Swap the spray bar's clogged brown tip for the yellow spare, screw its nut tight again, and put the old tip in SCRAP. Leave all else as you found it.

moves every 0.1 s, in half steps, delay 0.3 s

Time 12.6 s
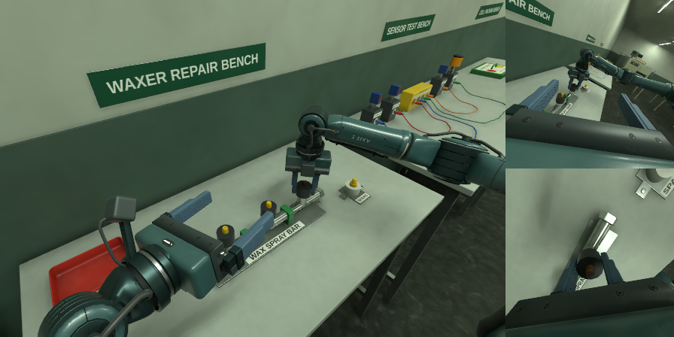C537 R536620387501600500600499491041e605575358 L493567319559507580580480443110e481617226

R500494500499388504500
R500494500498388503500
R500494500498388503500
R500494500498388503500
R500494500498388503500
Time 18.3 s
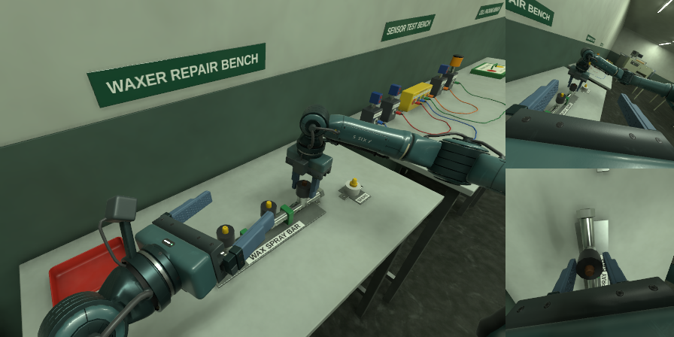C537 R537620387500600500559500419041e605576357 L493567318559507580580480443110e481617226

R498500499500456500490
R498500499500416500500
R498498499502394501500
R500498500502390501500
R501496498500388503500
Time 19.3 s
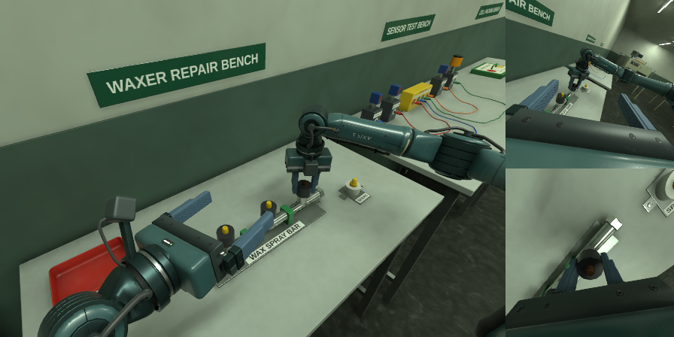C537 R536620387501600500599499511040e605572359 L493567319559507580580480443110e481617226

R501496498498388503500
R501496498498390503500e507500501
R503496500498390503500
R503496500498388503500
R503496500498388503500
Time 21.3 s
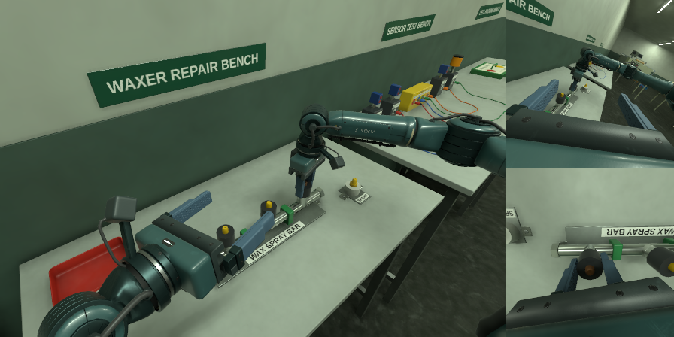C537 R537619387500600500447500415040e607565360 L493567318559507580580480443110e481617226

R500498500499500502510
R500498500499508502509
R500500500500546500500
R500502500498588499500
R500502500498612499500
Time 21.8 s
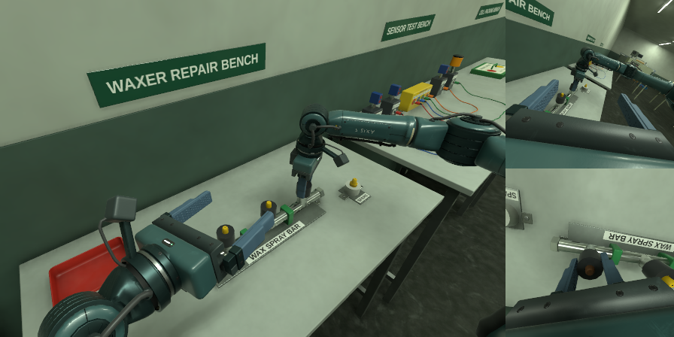C537 R537619387500600500451500413044e607565360 L493567318559507580580480443110e481617226

R500502500498616499500
R500504500501616498500
R500504500501616498500e500516497
R498502499500616500500
R498500499498616499500
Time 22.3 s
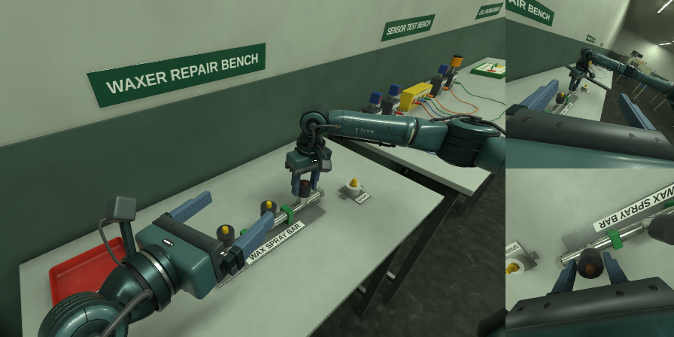C537 R537619387500600500405500468049e606566360 L493567318559507580580480443110e481617226

R500500500498616499500
R500500500501616498500
R500500500501618498500
R500500500500618500500
R500500500500616500500
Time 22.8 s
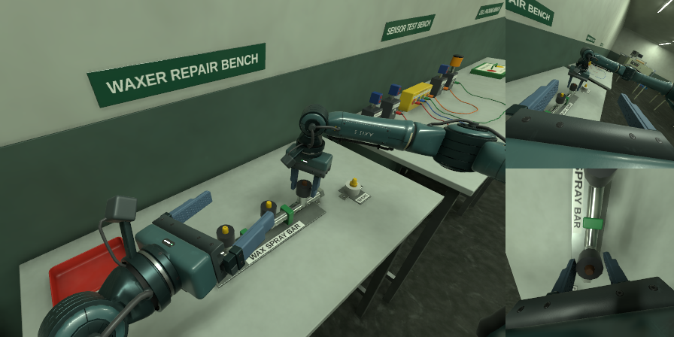C537 R536620387500600500431500573049e606569359 L493567318559507580580480443110e481617226

R500500500498616499500
R500500500498616499500
R500500500500616497500
R500500500501616498500
R500500500501616498500
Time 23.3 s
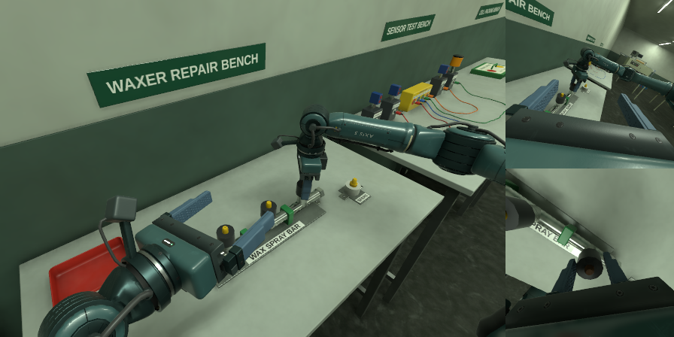C537 R536619387500600500518500598049e606570359 L494567318559507580580480443110e481617226

R502500501500618500500
R500500500500618500500
R500500500498616499500
R500500500500616497500
R500498500500616497500e495516494
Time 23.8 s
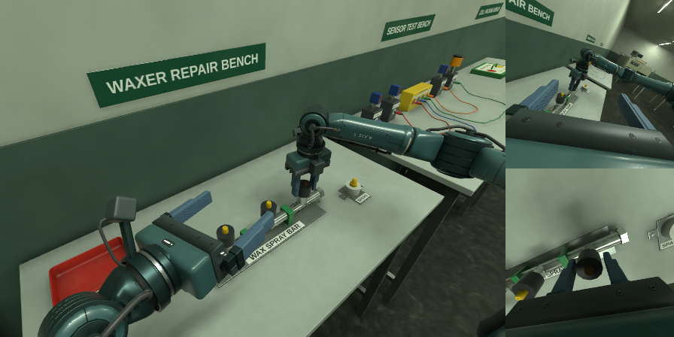C537 R537619387500600500594500534049e606572359 L493567318559507580580480443110e481617226

R500500500500616500500
R500500500500616500500
R500500500501616498500
R498500499498618499500
R500500500498610499460
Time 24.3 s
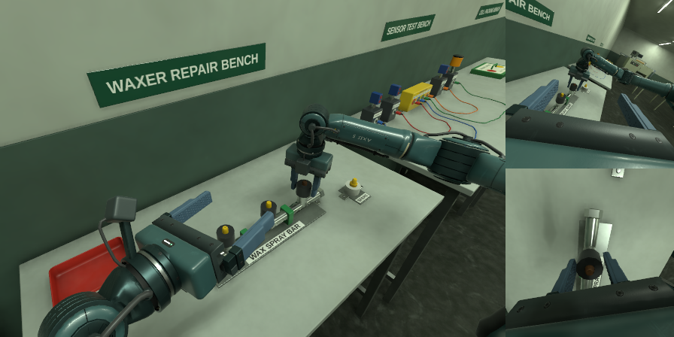C537 R537620387500600500577500436049e605576358 L493567318559507580580480443110e481617226

R500500500500570500460
R500500500500526500460
R499500502500502500460
R499500502500490500490
R500500500500456500490
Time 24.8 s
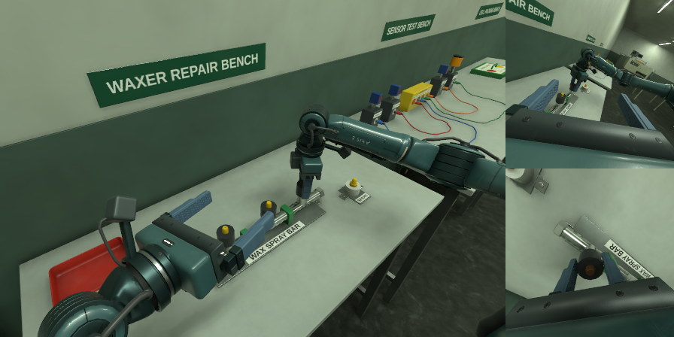C537 R537619387500600500494500400041e604578357 L494567318559507580580480443110e481617226

R500498500500420500490
R500498500500398500500
R500496500502394501500
R500496500500392503500
R500494500499392502500
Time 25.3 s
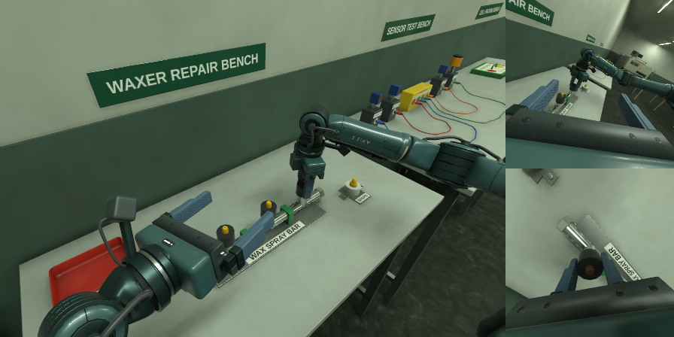C537 R537619387500600500523500403041e604577357 L493567319559507580580480443110e481617226

R500494500500392503500
R500494500500392503500
R500494500500392503500
R500494500500392503500
R501496498500392503500
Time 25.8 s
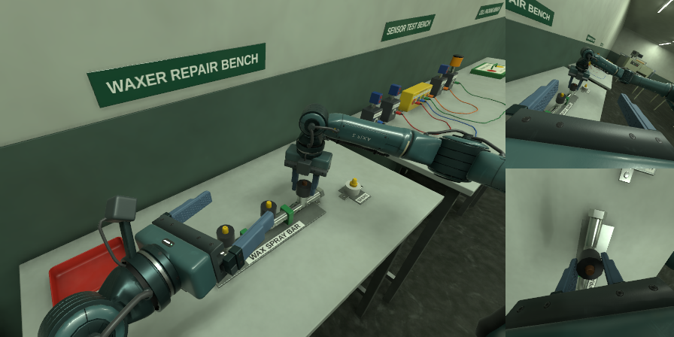C537 R536619387501600500596499472041e605573358 L493567319559507580580480443110e481617226

R501496498500392503500
R501496498498392503500
R501496498498392503500
R501496498498392503500
R501496498498392503500
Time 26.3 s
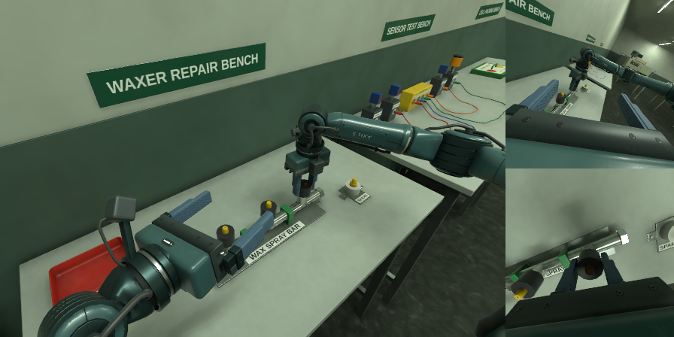C537 R536619387501600501584499555041e605571359 L493567319559507580580480443110e481617226

R501496498498392503500
R503496500498392503500
R503496500497392500500
R503496500497392500500
R503496500497392500500
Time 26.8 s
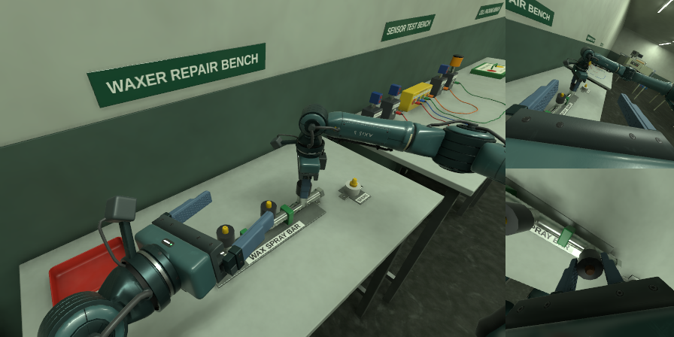C537 R536619387500600501493499600041e606569360 L493567319559507580580480443110e481617226

R503496500498392499500
R503496500498392499500
R502496501498392499500
R502496501500392500500
R502496501500400500500
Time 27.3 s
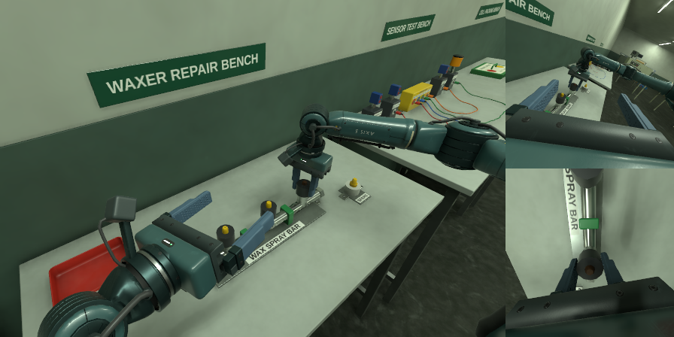C537 R536619387500600501419499558041e607567360 L493567319559507580580480443110e481617226

R502500501500436500500
R500502500498474499500
hold
R500500500500500500500
R500496500
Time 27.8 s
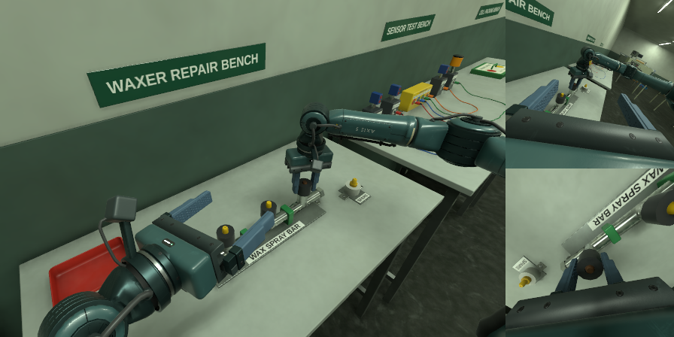C537 R536618387500600500403500476041e606565360 L493567318559507580580480443110e481617226

R500478500
R500456500e502486501
R503440500e503478502
R510438497500506500500e509474505
R522458492500526500500e522486507
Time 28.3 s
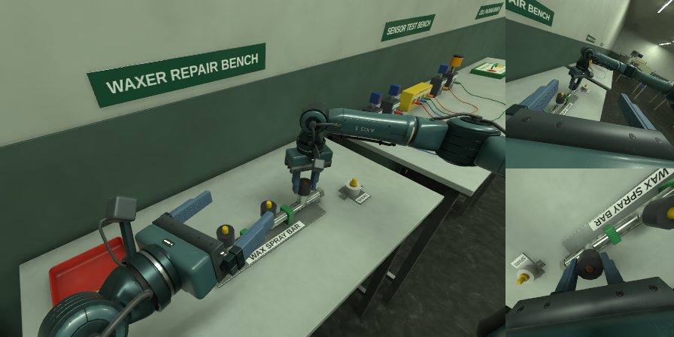C537 R536615387500600500403500476041e606564360 L493567319559507580580480443110e481617226

R534482486500548500500
R544498483500560497500
R548500481498564499500
R549502480498564499500
R549504480500564500500
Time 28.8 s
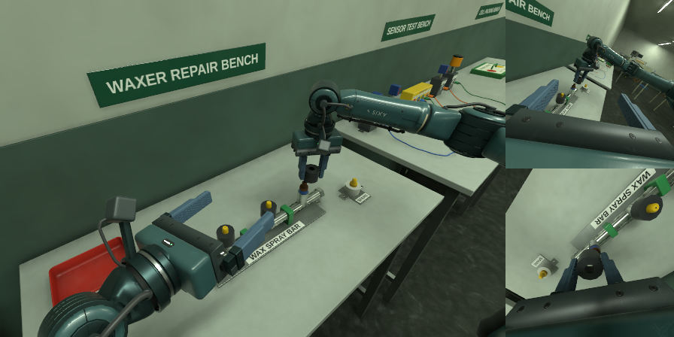C537 R541605385500600500400500493041e611561362 L493567318559507580580480443110e482617226

R548504481498564499500
R546504483498566499500
R544506483498566499500
R539512482500564500500
R537520485500560500500
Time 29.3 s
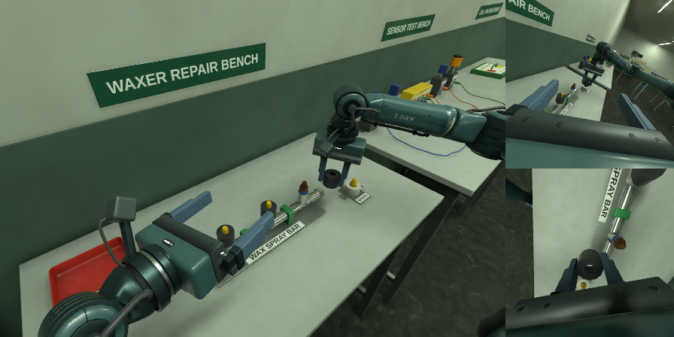C537 R553606380500600500413500549041e625564363 L493567318559507580580480443110e482617226

R533532487501552498500
R527562488498532499500
R521588489498512499500
R515602494
R504598498
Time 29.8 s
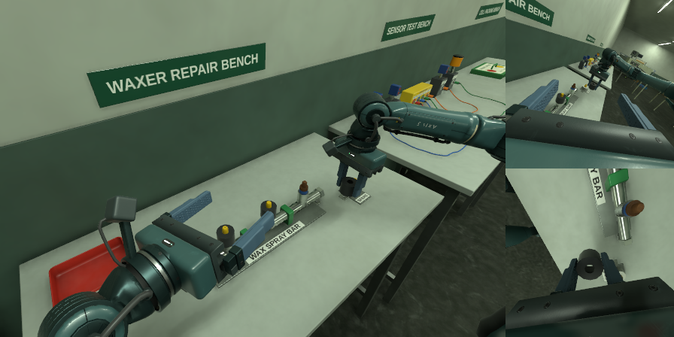C537 R563610376500600500451500587041e636567362 L493567318559507580580480443110e482617226

R500582500
R498560499
R500538500
R500522500502502501515
R500510500
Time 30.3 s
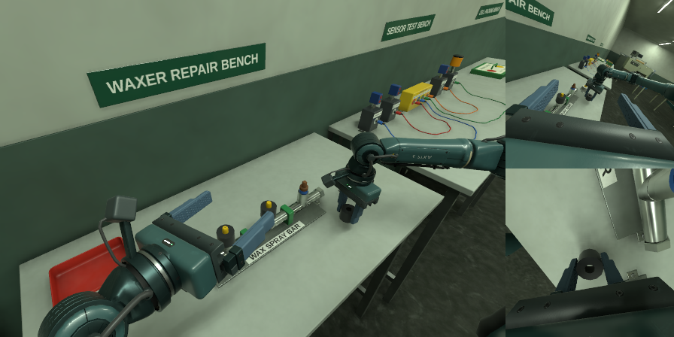C537 R566635375501600500455501589041e639577359 L493567318559507580580480443110e481617226

R500504500500498500500
hold
R500496500
R500476500
R502456501500504500480
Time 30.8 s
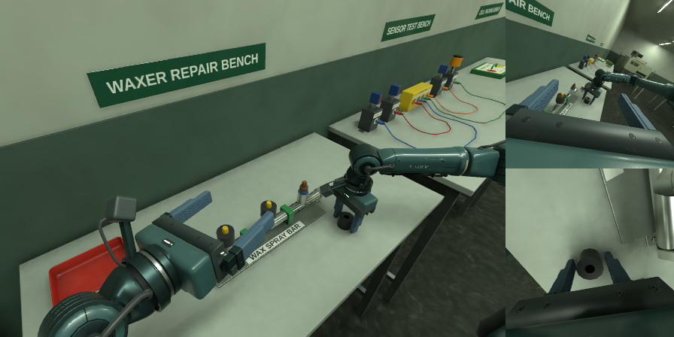C537 R566640375500600500455500589056e639579359 L493567318559507580580480443110e481617226

R505444509503514502500
R511442519506528502500 L502502504499500502460
R516454525509544505500 L516510522491496505460
R518468529512554507500 L533522546480492510460
R520478533513560510500 L550532567471490515460
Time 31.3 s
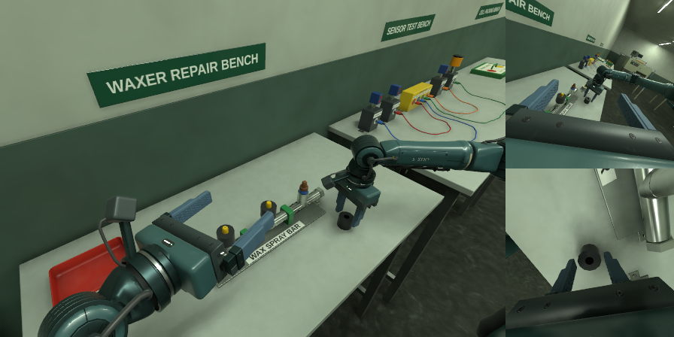C537 R566632375500600501458499591047e640576359 L493567318559507580580480443110e482617226

R521480534511562511500 L557538580464488520460e467466571
R521480534510562513500 L559540587463484522460e477462594
R521478534512562514500 L561540588463482522464e492460608
R520478536512562517500 L562540586462482523500e506456619
R521480534511560519500 L560542585462484523500
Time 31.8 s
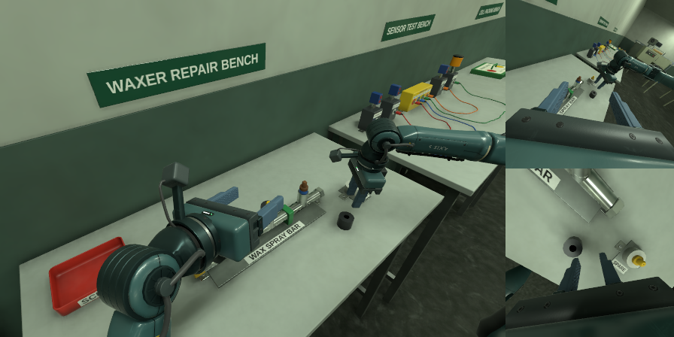C537 R572623384495599513511487599036e648573358 L504574334551532580586478454068e475610240

R521480534508560519500 L559540587463482522500
R521478534507560521500 L559540584463482522500
R520480533507560523500 L559538584462482523500
R518484532509558525500 L559538584462482523500
R515490529508556526500 L557540583463480525500
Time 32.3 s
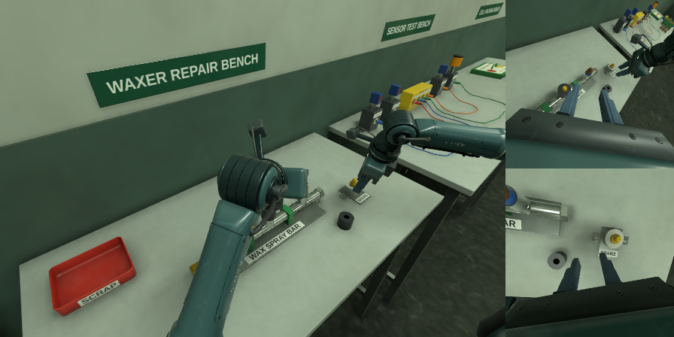C537 R577617393490596527563485576036e655572356 L520585356530565570595484475037e481598270

R512496530506552525500 L554546577463480525500
R507516533503534515500 L538552565476486517500e567444557
R503536535 L523556551e539474528
R498536526e493506502 L507546533e519500508
R497526513 L504530518
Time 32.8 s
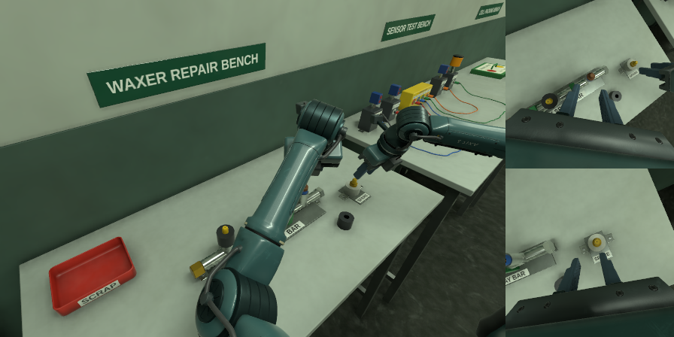C537 R581614400486591538592498540036e659572354 L533594375506587549600497492037e497583291

R498514506 L504516508
R499510502 L502512504
hold
hold
hold
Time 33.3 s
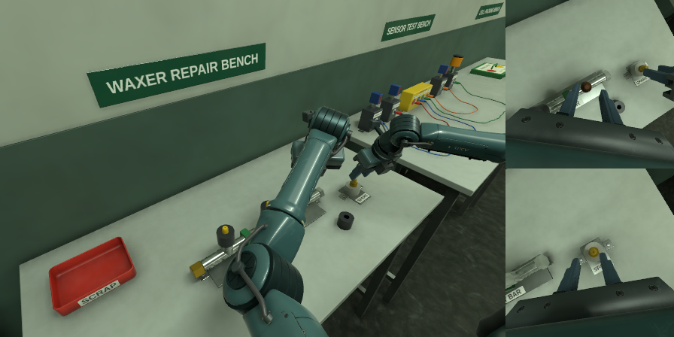C537 R582621405486591540594500535036e658574354 L536604383502589546600500495037e503580295

R501512508 L498516503
R503524515 L495532506
R504528518 L494540508
R503524515 L495534509
R500520513 L497528510
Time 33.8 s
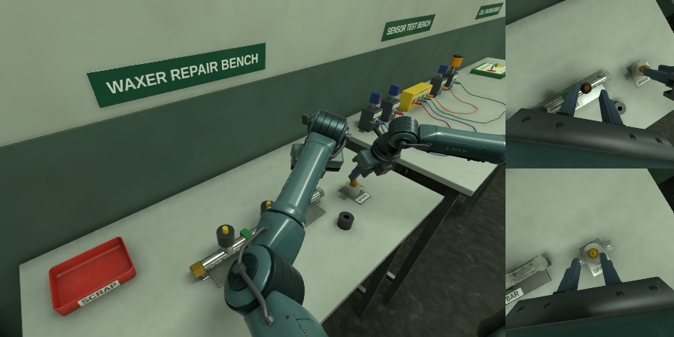C537 R582623407486591540594500535036e658574354 L536607384502589546600500495037e503581295

R500518510499500502464 L500520510500500500464
R498512506 L501512506
R499504502 L500504503500498500500
L500500500
hold
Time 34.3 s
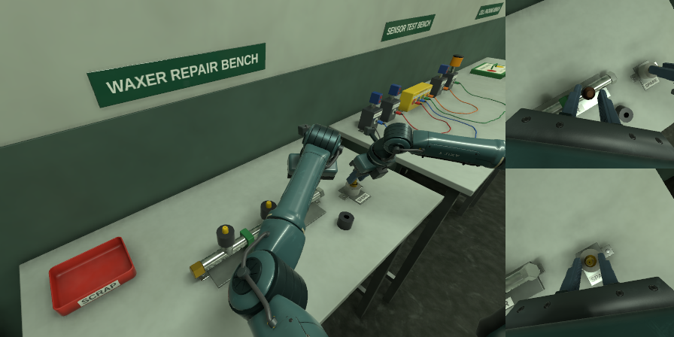C537 R582629410485591539594500535022e657577354 L535615386502589545600500495023e505583294

hold
hold
L498484499
L496462499
L482438494
R500496500 L463430486500498500500
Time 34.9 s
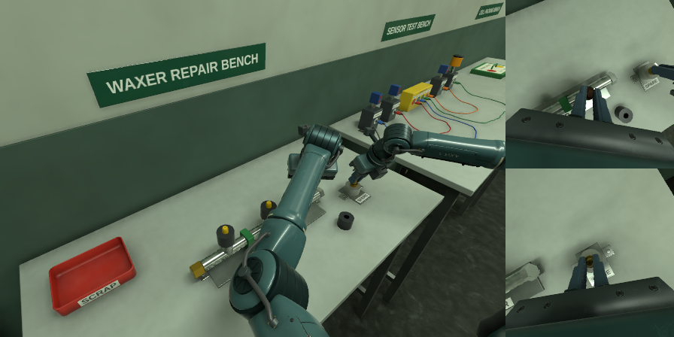C537 R582629410485591539594500535013e656577354 L535614386502589545600500496013e505583295

R500482500 L424448471498488499500
R500462500 L390476459496478499500e436506468
R500440500 L369498451496472499500e430518456
R498424499501500498500 L367504449496472499500e431516451
R492408497 L369504451497474500500e434512448
